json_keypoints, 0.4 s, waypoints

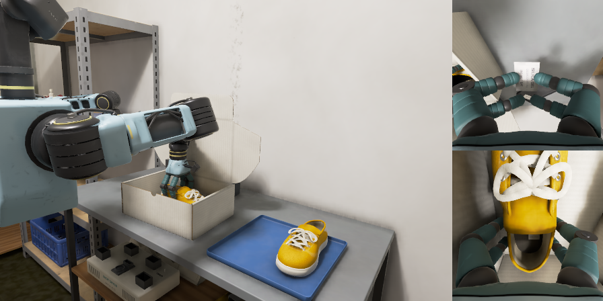R 502 4 49, 0 0 -100, -99 -15 0, 64, tips 19 -39 130, 19 41 131, -19 41 131, -19 -37 131. L 433 229 153, 23 -3 -97, 11 99 0, 18, tips 19 16 110, 19 -18 110, -19 -12 107, -19 12 107. Base. Camera -147 -751 426, 75 62 -21, 64 -76 3
{"right": {"points": [502.5, 3.3, 168.7, 543.9, 9.9, 48.6, 460.9, -2.9, 48.7], "thumb": [18.6, -39.2, 130.4], "index": [18.6, 41.0, 130.6], "middle": [-18.6, 41.1, 130.9], "ring": [-18.6, -37.3, 130.6]}, "left": {"points": [404.9, 232.4, 269.8, 435.0, 247.6, 153.1, 430.8, 210.1, 153.2], "thumb": [18.6, 15.8, 109.5], "index": [18.6, -18.1, 110.1], "middle": [-18.6, -11.7, 107.1], "ring": [-18.6, 11.8, 107.1]}, "base": [0.0, 0.0, 0.000]}

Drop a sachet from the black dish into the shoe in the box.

{"right": {"points": [501.5, -9.7, 250.6, 546.8, -4.7, 130.6, 456.1, -14.4, 130.6], "thumb": [18.6, -46.6, 130.6], "index": [18.6, 47.4, 131.2], "middle": [-18.6, 46.3, 130.9], "ring": [-18.6, -46.3, 130.5]}, "left": {"points": [425.3, 182.4, 262.0, 457.7, 175.6, 146.1, 446.6, 155.5, 146.5], "thumb": [18.5, 11.9, 107.3], "index": [18.6, -13.0, 107.1], "middle": [-18.6, -12.0, 107.2], "ring": [-18.6, 12.0, 107.3]}, "base": [-0.2, -0.2, 0.000]}
